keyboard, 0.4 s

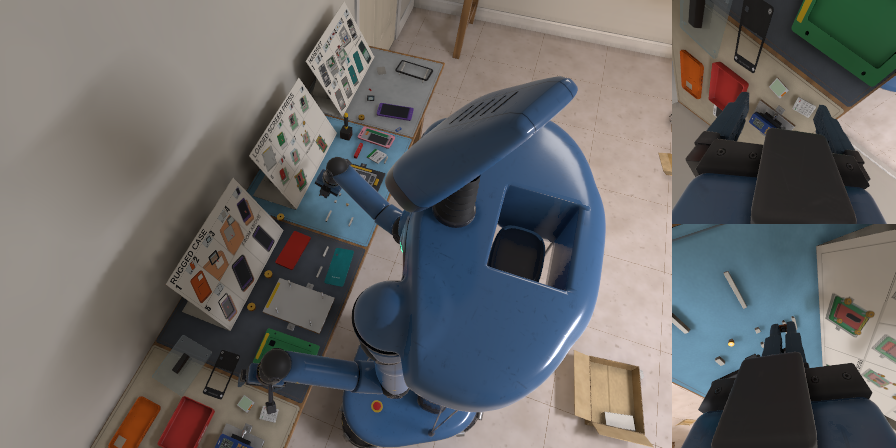R -100 1450 1030, -25 94 22, -85 -32 42, 10. L -277 1374 312, -36 93 1, 93 36 -3, 94. Base. Camera 1518, -3 85 52, 100 4 0

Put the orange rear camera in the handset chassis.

R> d47 f6 w70 k6 q3 l9 x3
